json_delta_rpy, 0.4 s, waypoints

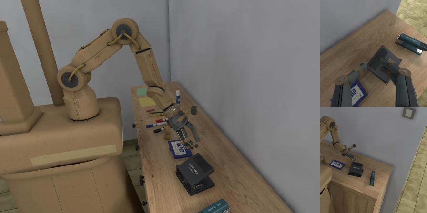R 436 -142 139, 50 -39 -78, -62 -78 0, 26, tips 0 -21 122, 10 20 123, -10 20 123. Camera 229 -679 555, 15 89 -43, 98 -19 -5

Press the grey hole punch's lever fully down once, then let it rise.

{"arm": {"position": {"x": 12.8, "y": -12.8, "z": -20.0}, "grip": 0.26, "thumb": {"thumb_x": 0.0, "thumb_y": -0.7, "thumb_z": 0.2}, "index": {"index_x": 0.0, "index_y": 0.9, "index_z": 0.2}, "middle": {"middle_x": 0.0, "middle_y": 0.9, "middle_z": 0.2}}}
